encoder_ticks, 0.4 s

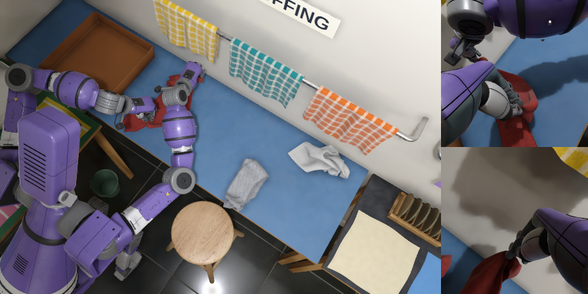R joints 114 15 -53 69 29 -58 34, 798 -37 903, 46 9 -88, 87 18 47, 0, tips 10 53 121, 20 40 121, 4 56 128, -13 47 122. L joints 153 32 -99 111 80 -64 57, 543 -4 890, 0 0 -100, -88 47 0, 0, tips 15 -39 125, 21 -51 126, 5 -49 125, -13 -46 122. Torso joints 216. Base. Camera 209 -551 2126, 30 19 -93, 57 -82 1
3349,2222,1442,2833,2375,1390,2440,0,10,53,121,20,40,121,4,56,128,-13,47,122,3785,2409,921,3305,2956,1325,2691,0,15,-39,125,21,-51,126,5,-49,125,-13,-46,122,216,0,0,2048

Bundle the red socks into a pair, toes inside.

3335,2187,1435,2803,2371,1431,2426,0,19,80,105,18,28,114,5,40,119,-13,47,122,3768,2461,908,3341,2924,1330,2699,0,21,-78,103,19,-27,114,5,-39,119,-13,-46,122,216,0,0,2048
